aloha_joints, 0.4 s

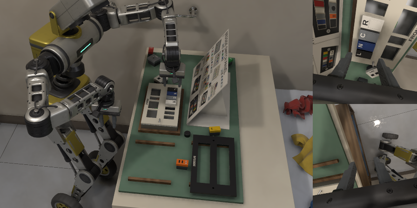R joints 95 55 -94 132 92 -88 -33, 320 -180 131, 0 0 -100, -94 -34 0, 40. L joints 102 34 -107 97 -84 93 -9, 442 181 130, -8 23 -97, -94 -34 -1, 57. Torso joints 401. Base. Camera 1015 -1145 1311, -33 66 -67, 89 45 1
[1.783, 0.587, -1.861, 1.695, -1.460, 1.624, -0.153, 0.51, 1.650, 0.963, -1.641, 2.309, 1.602, -1.539, -0.578, 0.36, 0.401, 0.000, 0.000, 0.000]

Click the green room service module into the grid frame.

[1.782, 0.583, -1.861, 1.692, -1.459, 1.626, -0.153, 0.51, 1.650, 0.966, -1.642, 2.309, 1.602, -1.538, -0.579, 0.36, 0.401, 0.000, 0.000, -0.007]
